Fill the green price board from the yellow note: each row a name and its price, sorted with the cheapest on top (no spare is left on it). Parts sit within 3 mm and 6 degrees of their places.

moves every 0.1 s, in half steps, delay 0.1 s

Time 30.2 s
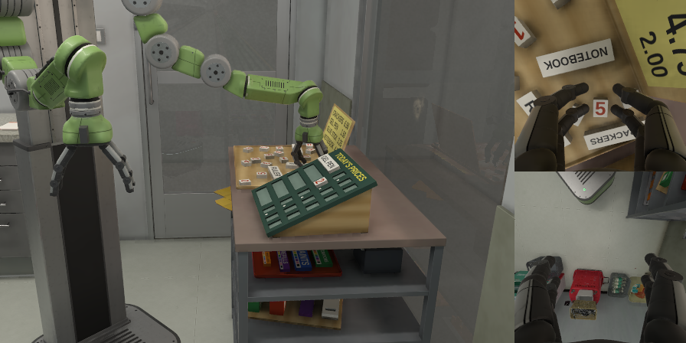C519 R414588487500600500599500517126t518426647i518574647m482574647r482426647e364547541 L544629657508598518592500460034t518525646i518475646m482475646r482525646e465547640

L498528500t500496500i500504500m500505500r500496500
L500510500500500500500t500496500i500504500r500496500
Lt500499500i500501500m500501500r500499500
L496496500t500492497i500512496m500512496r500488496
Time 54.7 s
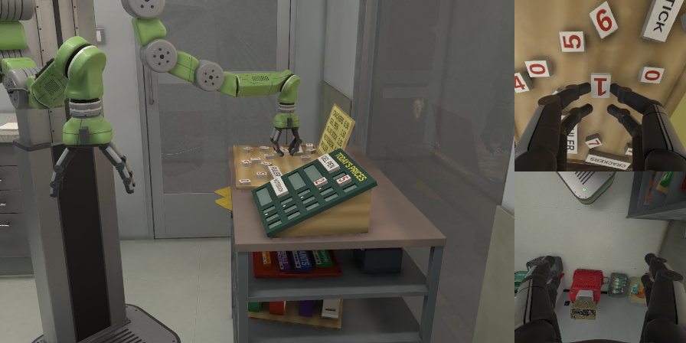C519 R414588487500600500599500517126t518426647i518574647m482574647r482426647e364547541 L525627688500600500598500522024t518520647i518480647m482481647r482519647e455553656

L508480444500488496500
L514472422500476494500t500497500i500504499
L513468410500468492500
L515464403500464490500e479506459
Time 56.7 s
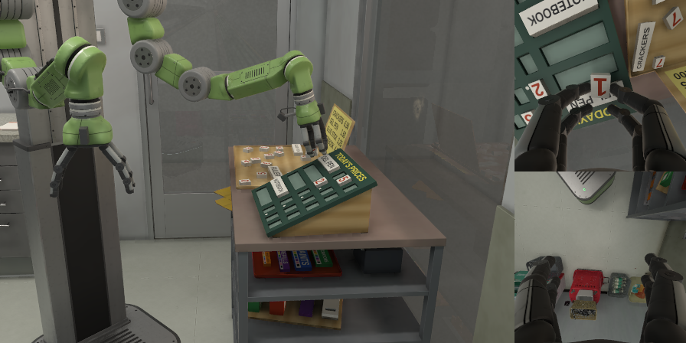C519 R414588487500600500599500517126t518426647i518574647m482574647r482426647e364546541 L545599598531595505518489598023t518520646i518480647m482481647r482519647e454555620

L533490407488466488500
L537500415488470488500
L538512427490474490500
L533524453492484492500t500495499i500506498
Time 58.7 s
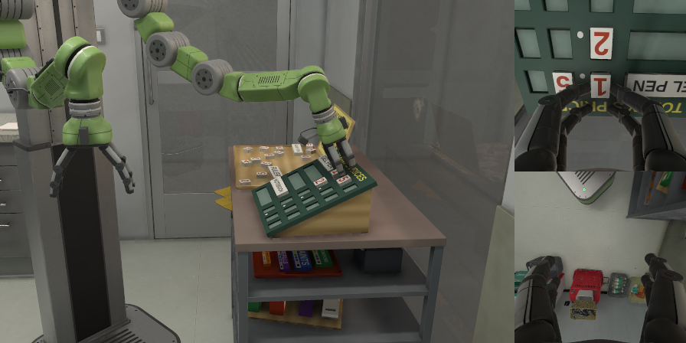C519 R414588487500600500599500517126t518426647i518574647m482574647r482426647e364546542 L559605573540591505487500599023t518519647i518480647m482481647r482519647e465548606

hold
hold
hold
Lt500500499i500502498m500494500r500506500
Lt500501499i500501498m500493500r500507500
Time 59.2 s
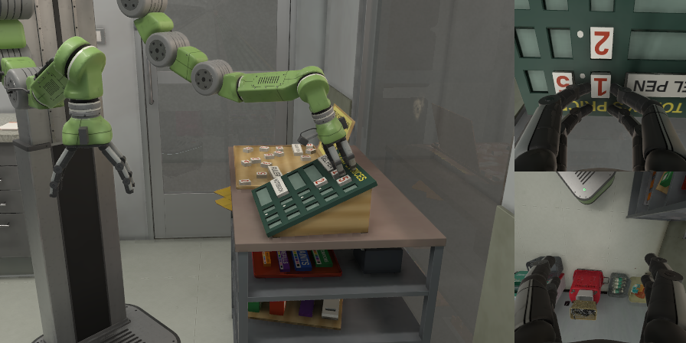C519 R414588487500600500599500517126t518426647i518574647m482574647r482426647e364546542 L559605573541591505487500599023t518520647i518480647m482481647r482519647e465548606

Lt500502499i500500498m500492500r500508500
Li500499499m500494500
Lt500501499m500495500
Lt500501500i500497501r500503501
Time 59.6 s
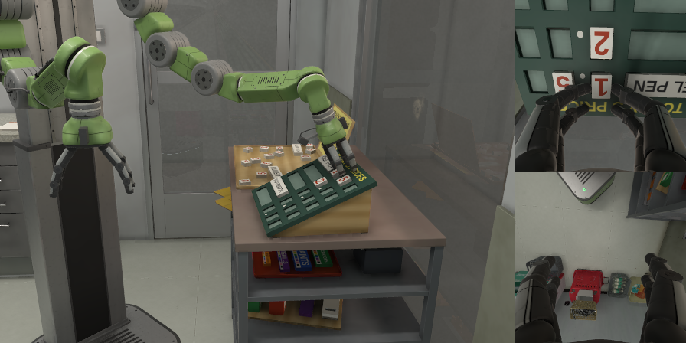C519 R414588487500600500599500517126t518426647i518574647m482574647r482426647e364546542 L559605573541591505487500599026t518522646i518480645m482474646r482525646e465548606

L498498500t500504501i500495502m500496501r500504501
L496496500
L494488500i500497501m500500501r500504501
L488476500m500502500r500501500
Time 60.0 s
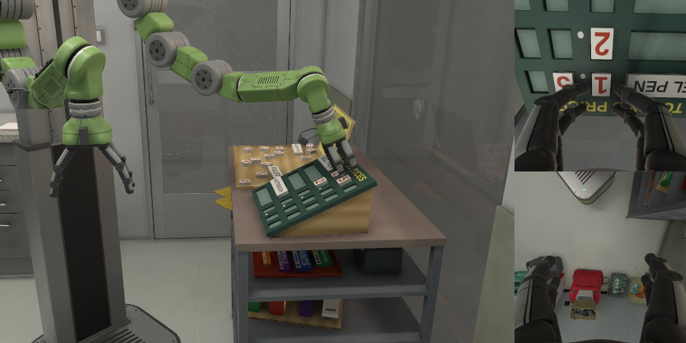C519 R414588487500600500599500517126t518426647i518574647m482574647r482426647e364546542 L559605573540591505487500599034t518526647i518475647m482470647r482528647e465548606

L476470513500498502500t500503500i500496500m500501500r500501500
L461476533498498504500r500500499
L448488560496496506500
L438502580496494510500
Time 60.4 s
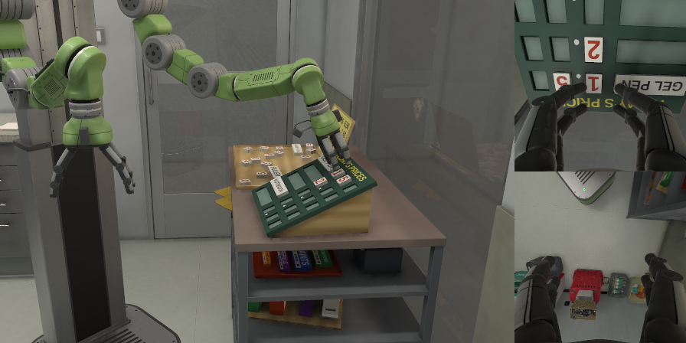C519 R414588486500600500599500517126t518426647i518574647m482574647r482426647e364546542 L553600577539592505486501599041t518529647i518472647m482472647r482529646e462550609

L437512592494494514500
L439518596494494516500
L439520596495492516500
L439520594494492516500
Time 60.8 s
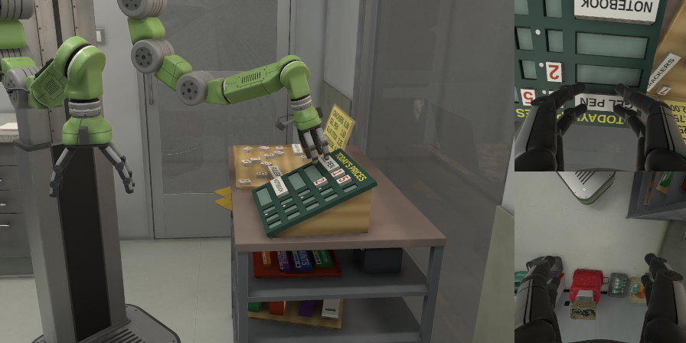C519 R414588487500600500599500517126t518426647i518574647m482574647r482426647e364546542 L541602595531595502482503598042t518529647i518471647m482472647r482529646e452558619

L439520594495492516500
Re502502498 L439520596496492516500e461506539
L437520596497492516500
L437520596497492516500
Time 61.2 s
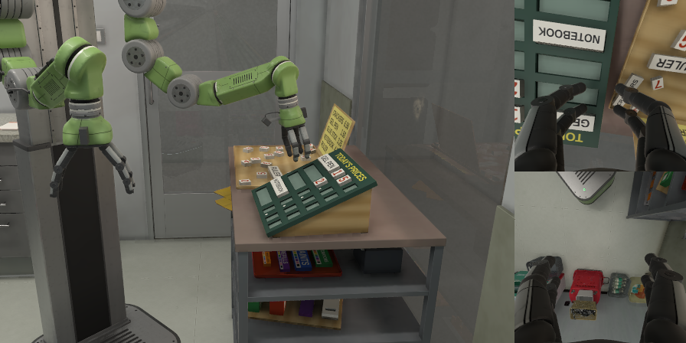C519 R414588487500600500599500516126t518426647i518574647m482574647r482426647e364547541 L528607614520598500476505597042t518529647i518471647m482472647r482529646e443562628

L437522596497492518500
L441520596497492516500
L439522596497492516500
L439520596497492516500
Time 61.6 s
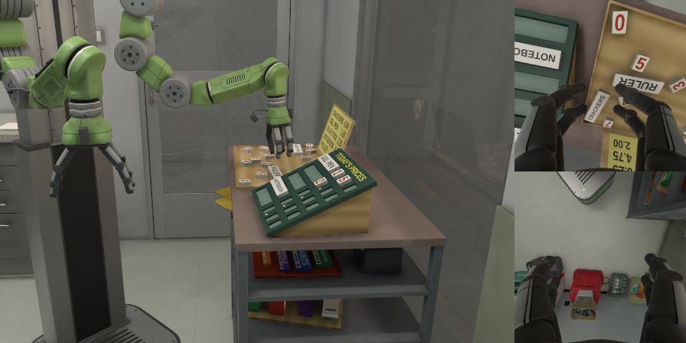C519 R414588487500600500599500517126t518426647i518574647m482574647r482426647e364547541 L516611633510600497470506595042t518529647i518471647m482472647r482529646e435563634

L439520596499492518500
L439520596499492518500
L437524596498492516500
L439522594498492516500
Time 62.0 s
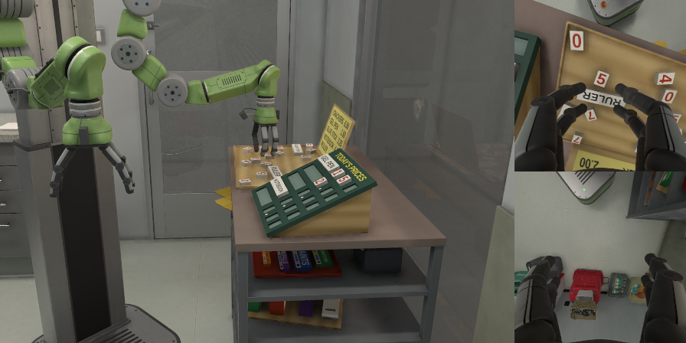C519 R414588487500600500599500517126t518426647i518574647m482574647r482426647e364547541 L503615652498600495464504593042t518529647i518471647m482472647r482529646e430563639

L439524594498492516500
L441524592498494516500
L445528586498494514500
L450530574500494512500
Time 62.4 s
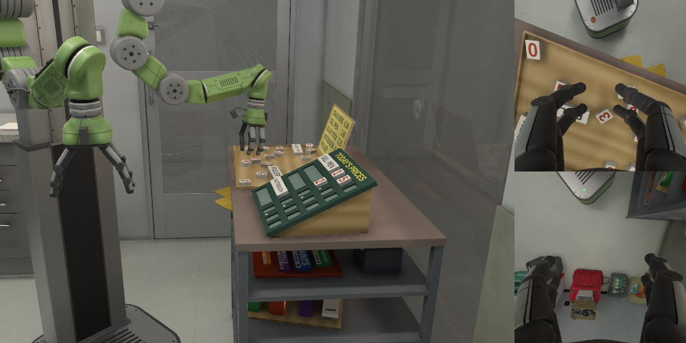C519 R414588487500600500599500517126t518426647i518574647m482574647r482426647e364547541 L491621671488599492459502591042t518529647i518471647m482472647r482529646e428562643

L464534555500496510500
L479536533
L490528512
L494514502
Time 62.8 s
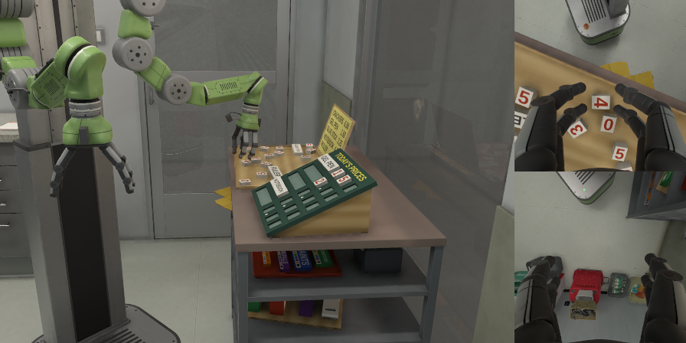C519 R414588487500600500599500517126t518426647i518574647m482574647r482426647e364547541 L485628681483598491457501590042t518529647i518471647m482472647r482529646e430563646

hold
L498498500
hold
L498508500
L498526500
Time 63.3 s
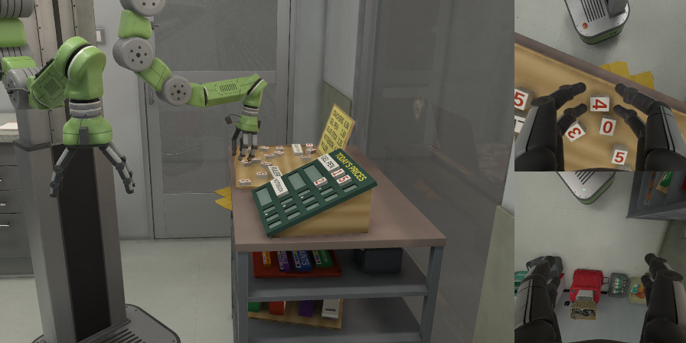C519 R414588487500600500599500517126t518426647i518574647m482574647r482426647e364547541 L484629681483598492457500590042t518529647i518471647m482472647r482529646e429564646

L498530500t500495500i500506500m500505500r500496501
L498520500
Lt500495500r500496501
Lt500497499i500505499m500506499r500495499
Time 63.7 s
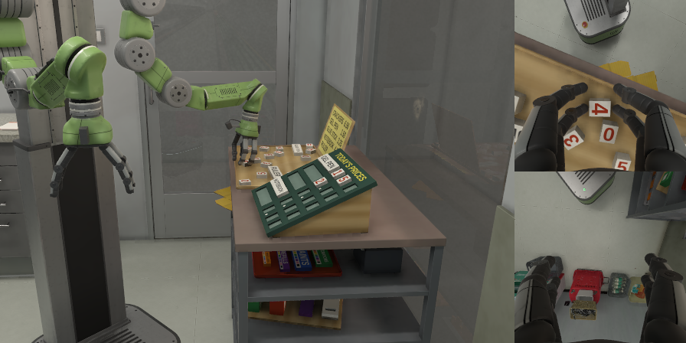C519 R414588487500600500599500517126t518426647i518574647m482574647r482426647e364547541 L484634681482598492457500590034t518525647i518475647m482475647r482527647e430565646

L498492500t500499500i500501500m500501500r500497500
L498482500
L498470500
L498458500i500499500m500501499r500497499
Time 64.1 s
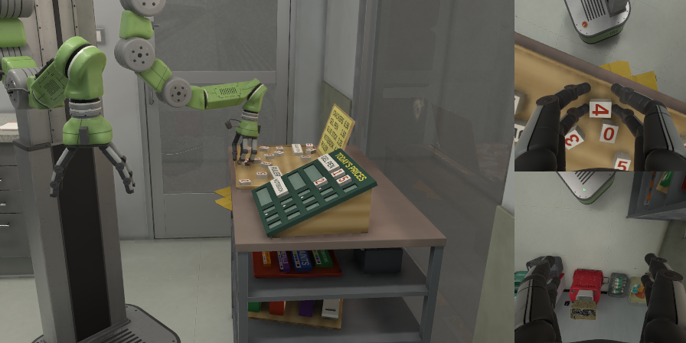C519 R414588487500600500599500517126t518426647i518574647m482574647r482426647e364547541 L484633681483598492457500590029t518523646i518478647m482476647r482525647e429565646

L498460500r500497499
L498476500m500502499r500497499
Lr500497499
hold
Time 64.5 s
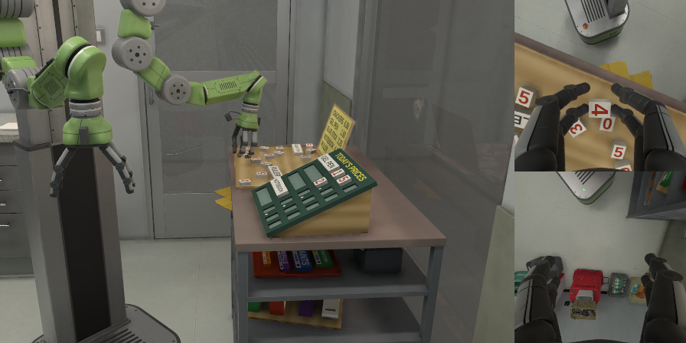C519 R414588487500600500599500517126t518426647i518574647m482574647r482426647e364547541 L484626681483598492457500590030t518523647i518477647m482475647r482524647e429563646

Lm500503499r500497499
L502498486500504498500
L509496458500510496500
L516492427502524490500m500504499r500497499
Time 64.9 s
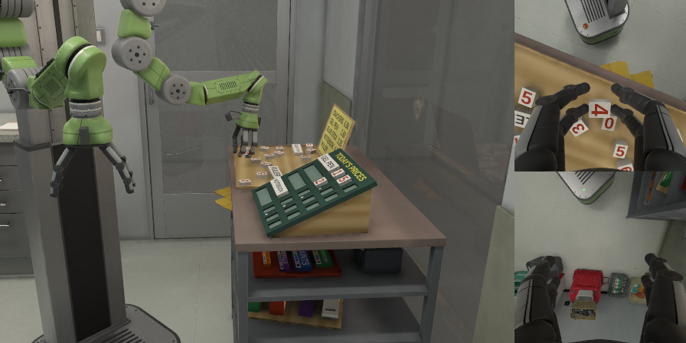C519 R414588487500600500599500517126t518426647i518574647m482574647r482426647e364547541 L485626679483598492459500591030t518523647i518477647m482476646r482524647e429563646

L519490405503540484500
L521488393503552482500
L522488387505556482500
L524486387505558482500m500504500
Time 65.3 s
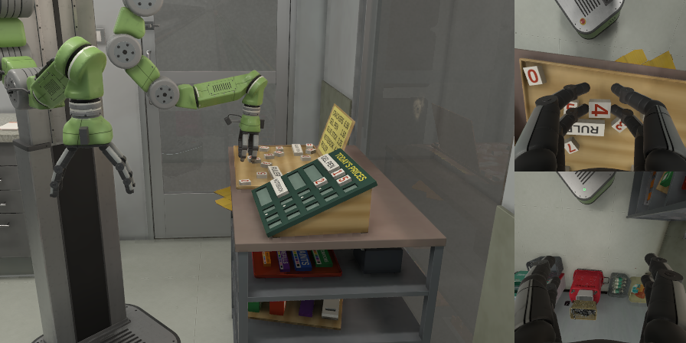C519 R414588487500600500599500517126t518426647i518574647m482574647r482426647e364547541 L490624660492600499487500599030t518523647i518477647m482476646r482524646e422565639

L526488385507558482500m500505500r500496500
L526488387509558482500
L526488385511558484500m500505499r500496499
L526486385514558486500
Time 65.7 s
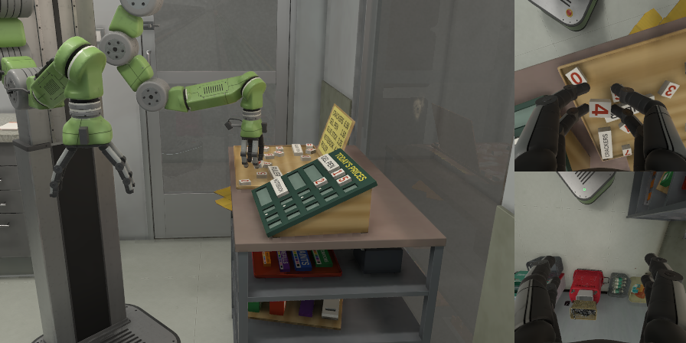C519 R414588487500600500599500517126t518426647i518574647m482574647r482426647e364547541 L496622636505600507527492596030t518523647i518477647m482476647r482524647e416566635

L526486385516558488500r500495499
L526488385518556487500r500495499
L526488385518556489500
L526486385520556491500m500505498
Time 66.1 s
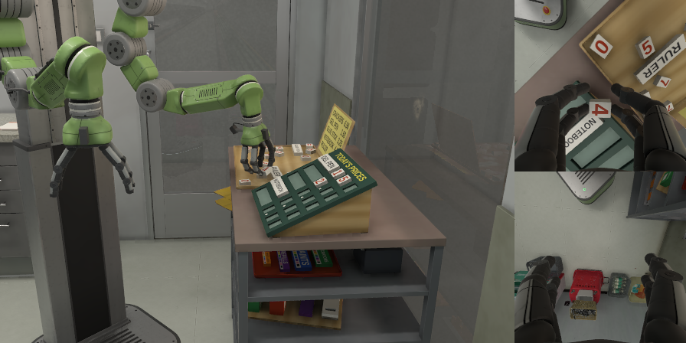C519 R414588487500600500599500517126t518426647i518574647m482574647r482426647e364547541 L502619613518597515561477576030t518523647i518477647m482476647r482524647e418566633

L526488385522556491500
L527490387524556491500
L526492387526554493500r500494498
L529494393526550495500
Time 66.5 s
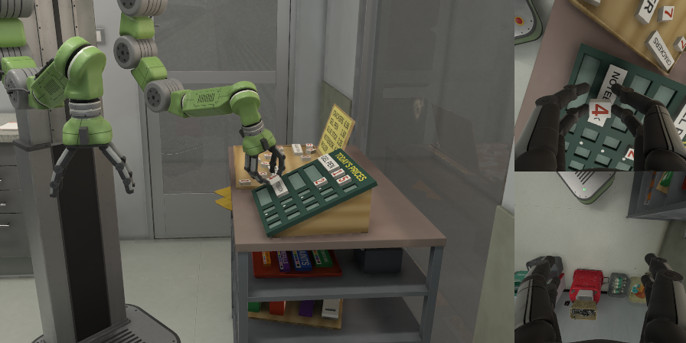C519 R414588487500600500599500517126t518426647i518574647m482574647r482426647e364547541 L508617589530593522583463541030t518523647i518477647m482477647r482524647e426565624

L527502407522540497500
L526512433514528498500
L521524465506514498500
L516526490
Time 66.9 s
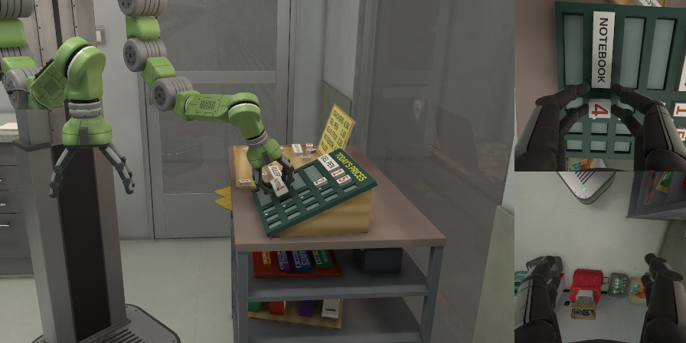C519 R414588486500600500599500517126t518426647i518574647m482574647r482426647e364547541 L514618572538589526590458513030t518523647i518477647m482476647r482523646e435561612

hold
Lm500506499
L498498502
L498500502500502500500
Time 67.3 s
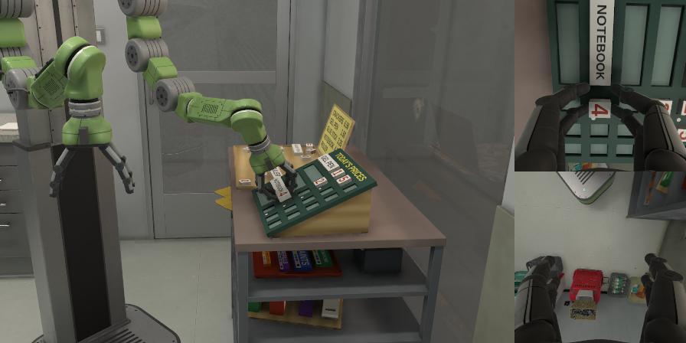C519 R414588487500600500599500517126t518426647i518574647m482574647r482426647e364547541 L515621571538589526590458513030t518523647i518477647m482476647r482523646e437561610

hold
L498498502500500500500
Lm500507498
L502502502
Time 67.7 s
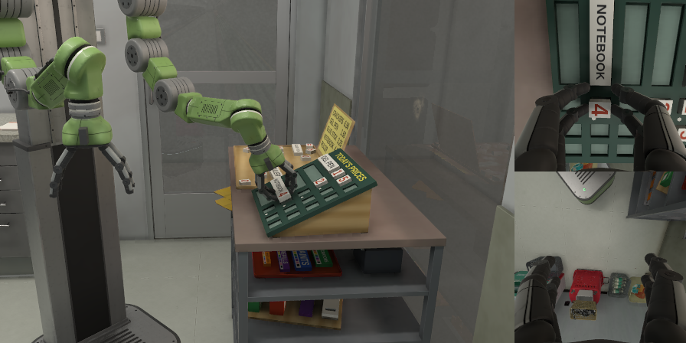C519 R414588486500600500599500517126t518426647i518574647m482574647r482426647e364547541 L515621571538589526590458512030t518523647i518477647m482476647r482523646e437561610

L504508502498500500500r500494499
L506510502496500502500
L504508502
L502504502
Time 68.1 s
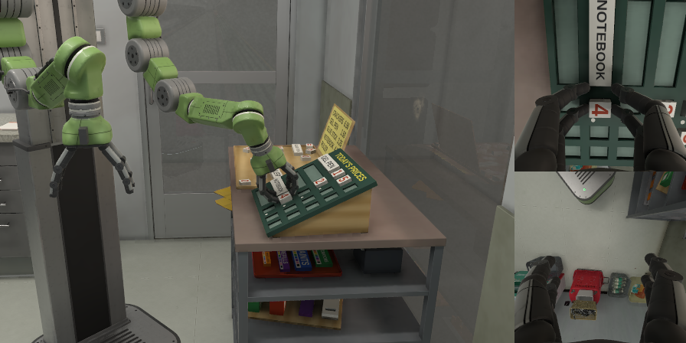C519 R414588487500600500599500517126t518426647i518574647m482574647r482426647e364547541 L516623571538589524590459513030t518523647i518477647m482477647r482524647e437561610

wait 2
Lm500507498
hold
L498500502
L496498502
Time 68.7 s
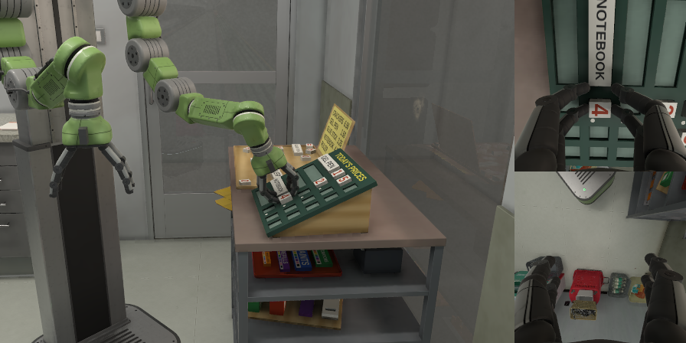C519 R414588487500600500599500517126t518426647i518574647m482574647r482426647e364547541 L516623571538589524590458513030t518523647i518477647m482477647r482524647e437562610

L496498502500500498500
hold
L500500502r500493498
hold
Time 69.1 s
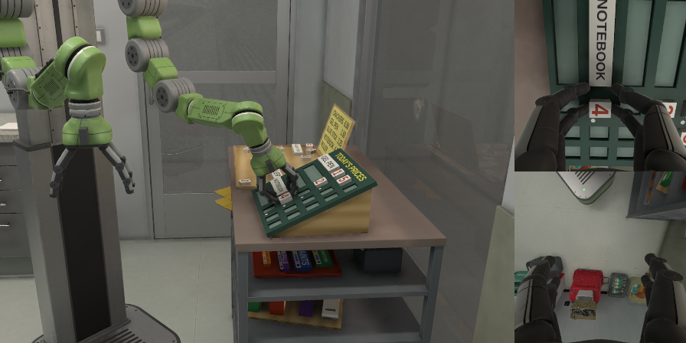C519 R414588487500600500599500517126t518426647i518574647m482574647r482426647e364547541 L516623571539589524590458513030t518523647i518477647m482477646r482524647e437562610

hold
L498498500
L496496500
L498498500502500498500r500493498
hold
L500502502
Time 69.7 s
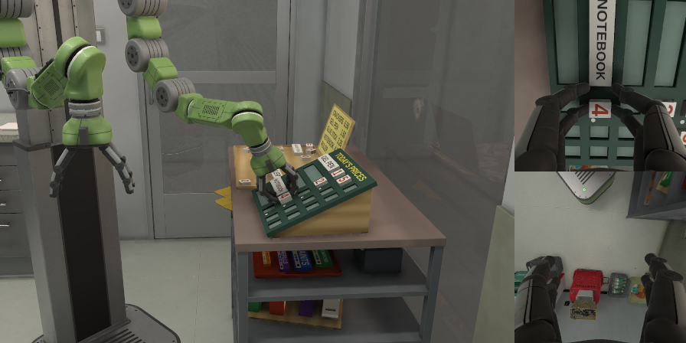C519 R414588487500600500599500517126t518426647i518574647m482574647r482426647e364547541 L516623571539589525590457513030t518523647i518477647m482477646r482524647e437562610

hold
Lm500507499
hold
hold
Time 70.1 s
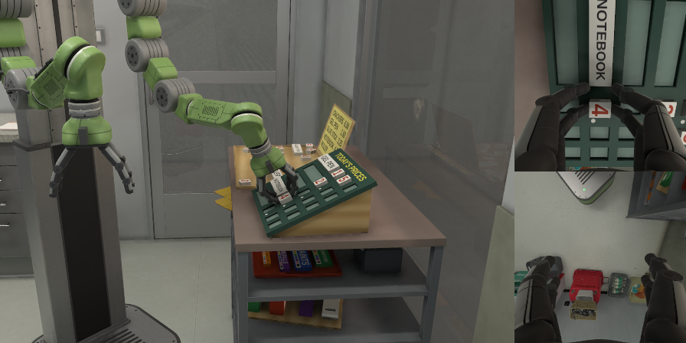C519 R414588487500600500599500517126t518426647i518574647m482574647r482426647e364547541 L516623571539589525589457512030t518523647i518477647m482477646r482523647e437562610

Lt500505500i500495500m500502499r500498499
Lm500501499r500499499
Lm500500499r500499499
Lm500499500r500500499
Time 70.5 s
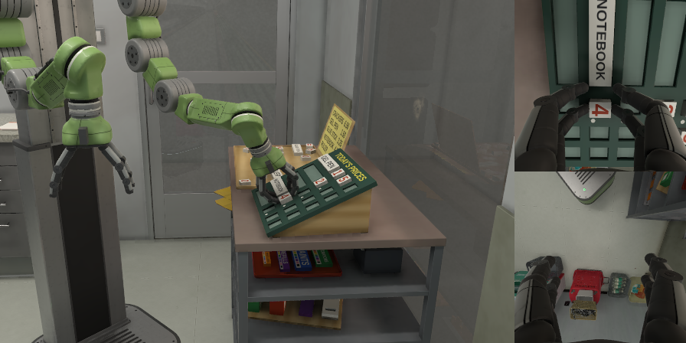C519 R414588487500600500599500517126t518426647i518574647m482574647r482426647e364547541 L516623571539589525589457512037t518527647i518474647m482476646r482524646e437562610

Lm500499500
Lm500498500r500501499
Lt500502500i500498500m500495500r500503500
L496496502m500495500r500504500
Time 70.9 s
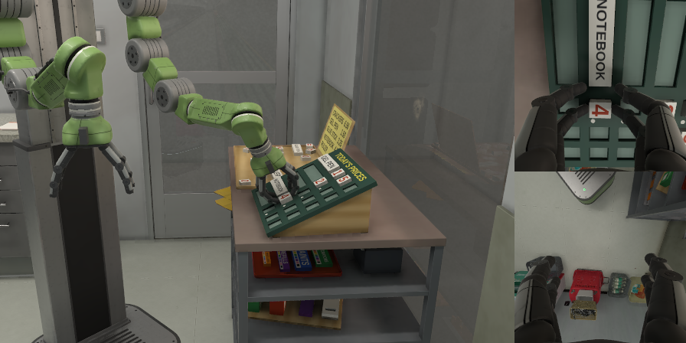C519 R414588487500600500599500517126t518426647i518574647m482574647r482426647e364547541 L516623571539589525589457512040t518528647i518472647m482475646r482525646e437562610

L492488500m500495501r500504501
L488478500
L484470514500498502500t500498500i500501500m500500501r500500501
L481464541496494502500t500491498i500513497m500512498r500488498
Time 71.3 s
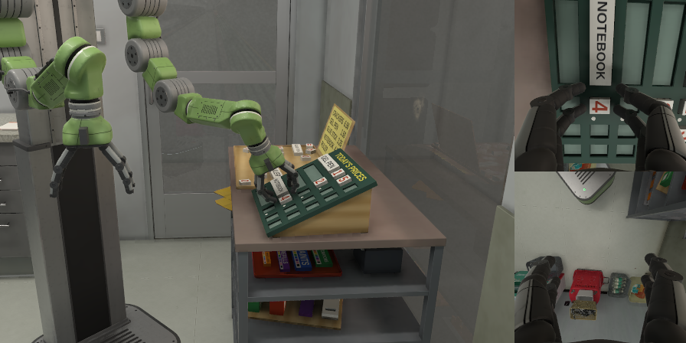C519 R414588486500600500599500517126t518426647i518574647m482574647r482426647e364547541 L515621571539588525589457512043t518530647i518470647m482470646r482529646e436562611

L482470571492488506500t500498500i500503500m500502500r500498500
L485480599490482508500t500495499i500507499m500507499r500493499
L489490612488476510500t500501501i500498501m500499501r500502501
L490498616488474512500
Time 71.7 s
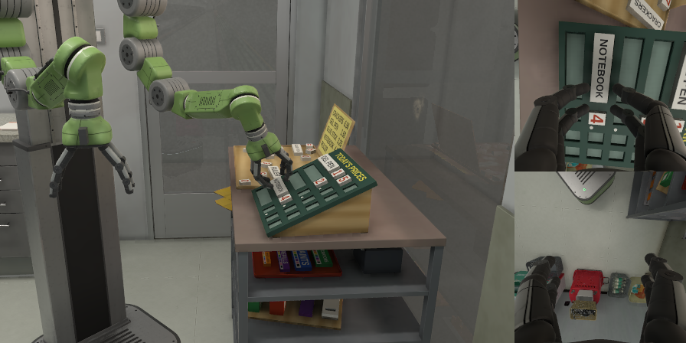C519 R414588486500600500599500517126t518426647i518574647m482574647r482426647e364547541 L512616584534591523590461521032t518525646i518477646m482476646r482524646e431563619

L492502614488472512500
L492504614490472512500m500499500
L492504614490472512500i500499500
L492506614490472512500
